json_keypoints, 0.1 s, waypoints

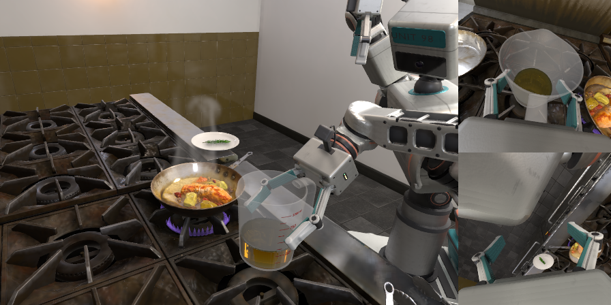R 339 54 327, 0 0 -100, 0 100 0, 144. L 497 569 102, 57 58 -58, 71 -71 0, 110. Camera 459 1070 465, 21 -89 -41, -97 -24 3
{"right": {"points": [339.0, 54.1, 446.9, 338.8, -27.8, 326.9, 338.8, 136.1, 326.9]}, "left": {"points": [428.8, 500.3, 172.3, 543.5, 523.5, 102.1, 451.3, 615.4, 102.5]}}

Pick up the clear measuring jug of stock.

{"right": {"points": [338.6, 53.7, 447.1, 338.4, -28.2, 327.1, 338.5, 135.7, 327.1]}, "left": {"points": [428.0, 499.7, 172.5, 539.3, 526.6, 102.4, 453.8, 611.4, 102.8]}}
